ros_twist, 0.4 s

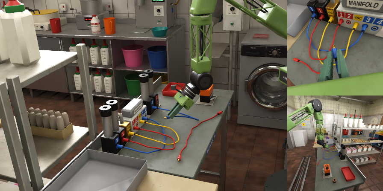R 842 5 95, 71 5 -71, 6 -100 -1, 13. Base. Camera 1205 1421 845, -16 -91 -39, -98 20 -7

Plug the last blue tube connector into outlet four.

twist: {linear: {x: 0.061, y: -0.202, z: -0.027}, angular: {x: -0.01, y: 0.01, z: -1.04}}
gripper: {position: 0.000}
cmd_vel: {linear: {x: 0.000, y: 0.000}, angular: {z: 0.000}}
